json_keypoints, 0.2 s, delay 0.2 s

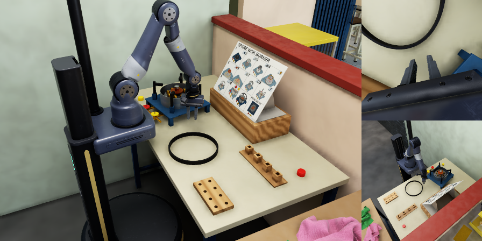R 385 -31 98, -1 0 -100, -78 63 0, 26. Base. Camera -317 -1276 965, 39 76 -53, 88 -47 -2
{"arm": {"points": [385.7, -30.9, 218.2, 402.4, -45.8, 98.1, 366.8, -17.1, 98.3]}, "base": [0.0, 0.0, 0.000]}

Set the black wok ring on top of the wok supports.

{"arm": {"points": [388.6, -32.9, 216.9, 404.9, -47.5, 96.8, 369.3, -18.8, 97.1]}, "base": [1.0, -1.1, 0.000]}
